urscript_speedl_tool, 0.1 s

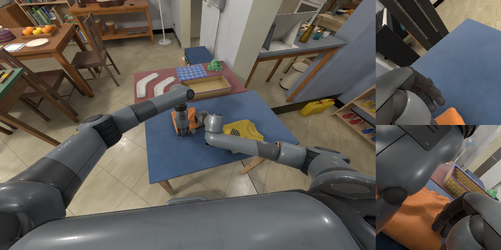R 66 599 424, -2 99 12, -25 -12 96, 29, tips 16 24 123, 26 69 124, 6 70 124, -15 70 121. L -43 603 386, -3 99 12, -23 -12 96, 31, tips 17 -23 123, 26 -70 125, 6 -70 125, -15 -71 121. Camera 650, 0 82 57, 100 0 0

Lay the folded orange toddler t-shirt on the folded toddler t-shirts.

speedl(in_tool([0.001, -0.006, 0.016, 0.00, 0.00, 0.00]), a=5) # right
rq_move(178) # right
set_thumb([0.000, 0.000, 0.000]) # right
set_index([0.000, 0.000, 0.000]) # right
set_middle([0.000, 0.000, 0.000]) # right
set_ring([0.000, 0.000, 0.000]) # right
speedl(in_tool([0.000, -0.004, 0.005, 0.00, 0.00, 0.00]), a=5) # left
rq_move(174) # left
set_thumb([0.000, 0.000, 0.000]) # left
set_index([0.000, 0.000, 0.000]) # left
set_middle([0.000, 0.000, 0.000]) # left
set_ring([0.000, 0.000, 0.000]) # left
